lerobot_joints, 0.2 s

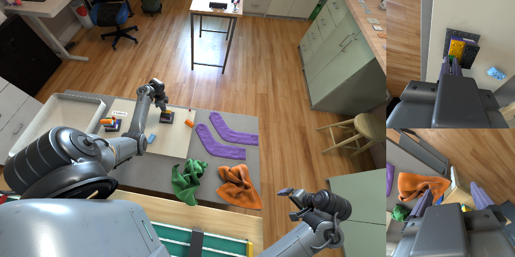R joints 20 -7 8 87 -31 -108 25, 530 -210 194, 0 0 -100, 0 -100 0, 94. L joints 12 17 52 69 -42 -89 -54, 367 612 90, 0 0 -100, -67 -75 0, 8. Torso joints 558. Base. Head 53 64. Camera 197 50 910, 26 35 -90, 80 -60 0
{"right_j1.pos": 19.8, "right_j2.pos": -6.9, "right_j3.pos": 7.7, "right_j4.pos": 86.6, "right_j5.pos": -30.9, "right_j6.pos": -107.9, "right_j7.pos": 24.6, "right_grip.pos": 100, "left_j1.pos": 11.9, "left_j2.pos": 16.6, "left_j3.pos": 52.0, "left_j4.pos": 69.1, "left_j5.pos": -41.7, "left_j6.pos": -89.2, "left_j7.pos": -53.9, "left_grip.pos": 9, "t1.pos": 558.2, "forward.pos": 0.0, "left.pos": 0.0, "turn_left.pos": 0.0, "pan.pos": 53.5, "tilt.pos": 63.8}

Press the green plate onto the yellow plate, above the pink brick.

{"right_j1.pos": 19.8, "right_j2.pos": -6.9, "right_j3.pos": 7.7, "right_j4.pos": 86.6, "right_j5.pos": -30.9, "right_j6.pos": -107.9, "right_j7.pos": 24.6, "right_grip.pos": 100, "left_j1.pos": 11.9, "left_j2.pos": 16.6, "left_j3.pos": 51.9, "left_j4.pos": 69.1, "left_j5.pos": -41.6, "left_j6.pos": -89.1, "left_j7.pos": -53.9, "left_grip.pos": 0, "t1.pos": 558.2, "forward.pos": -0.1, "left.pos": 0.1, "turn_left.pos": 0.0, "pan.pos": 53.5, "tilt.pos": 63.8}
